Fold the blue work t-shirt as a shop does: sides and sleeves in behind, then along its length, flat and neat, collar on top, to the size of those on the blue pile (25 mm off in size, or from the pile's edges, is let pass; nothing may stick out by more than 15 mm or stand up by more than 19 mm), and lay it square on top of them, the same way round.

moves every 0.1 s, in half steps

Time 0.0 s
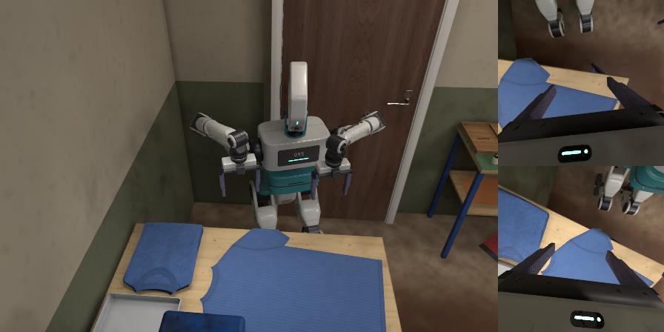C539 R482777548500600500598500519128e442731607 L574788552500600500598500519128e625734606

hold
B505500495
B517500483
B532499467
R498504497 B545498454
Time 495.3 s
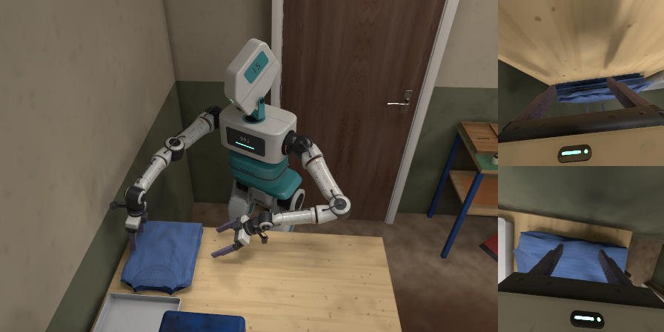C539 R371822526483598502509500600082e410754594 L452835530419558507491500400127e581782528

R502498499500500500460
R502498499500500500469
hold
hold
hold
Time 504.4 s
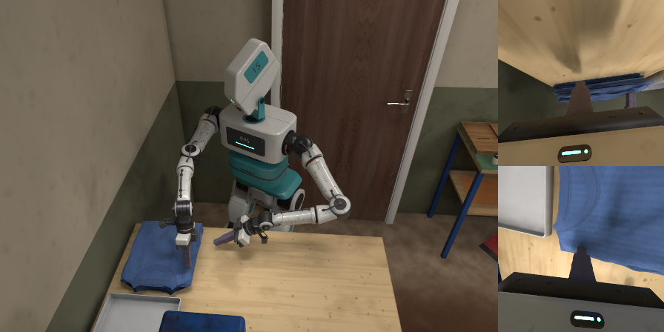C539 R428827494498597474509526596000e428758586 L452835530419558507491500400000e581782528

R501476509
R503478517
R502482527e446474523
R502488536e442472527
R503498540
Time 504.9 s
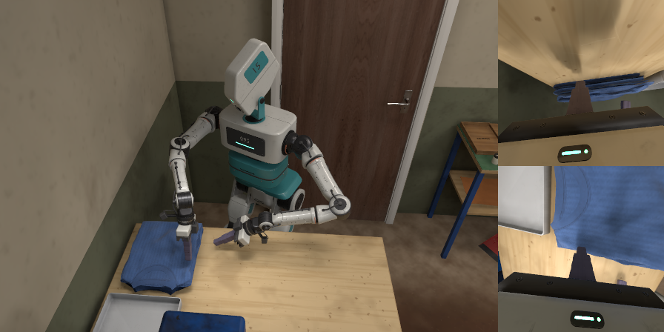C539 R428822501497597474509526596000e417752591 L452835531419558507491500400000e581782528

R503508540
R502516531
R503522521
R503526512
R501526506
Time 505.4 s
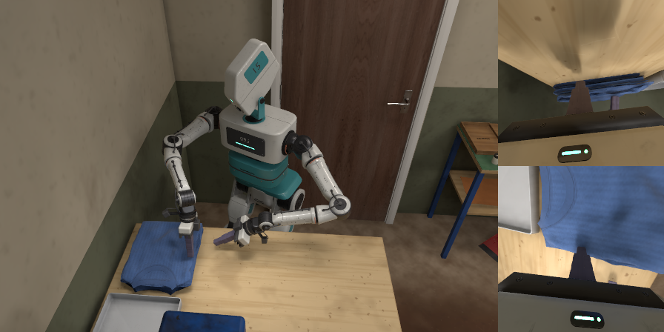C539 R429827507498597474509526596000e408751595 L452835530419558507491500400000e581782528

R499524503
R500522500
R500516500
R500506500
hold
R498500501
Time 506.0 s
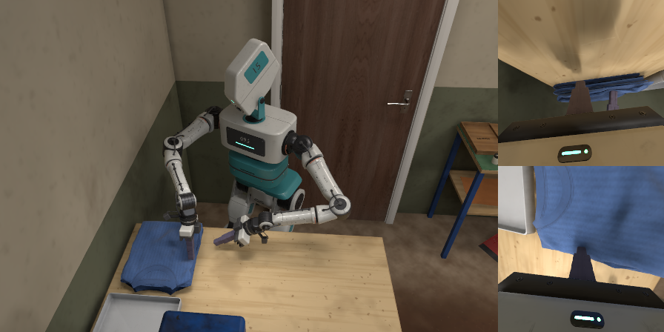C539 R429831507498597474509526596000e408754595 L452835530419558507491500400000e581782528

R498490501
R499478498
R499470498
R499466503e500476500
R497464506
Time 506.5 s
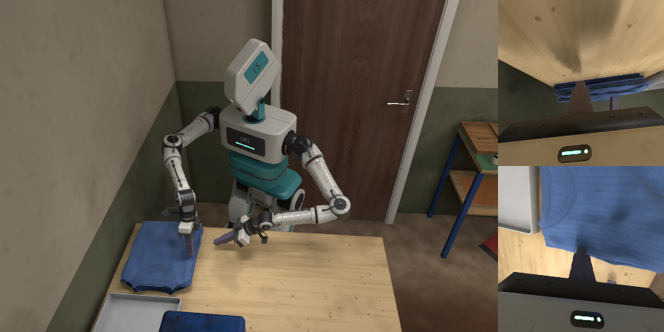C539 R429825508498597475509526596000e408750596 L452835530419558507491500400000e581782528

R494466513
R492474518
R491480517
R494488510
hold
